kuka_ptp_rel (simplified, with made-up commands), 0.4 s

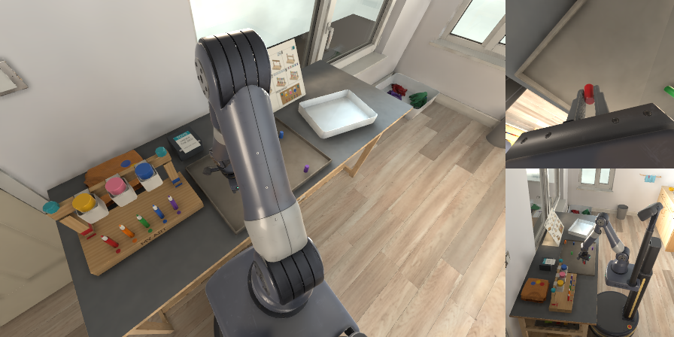R joints 5 43 111 -22 29 -61, 400 -72 76, -3 -18 -98, 97 -26 1, 17. Torso joints 527. Base. Camera 4 115 784, 51 -31 -80, -52 -86 0

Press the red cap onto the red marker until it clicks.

PTP_REL {A1 -17.38, A2 -7.34, A3 0.64, A4 2.62, A5 6.89, A6 -1.36}
GRIP(8.7)
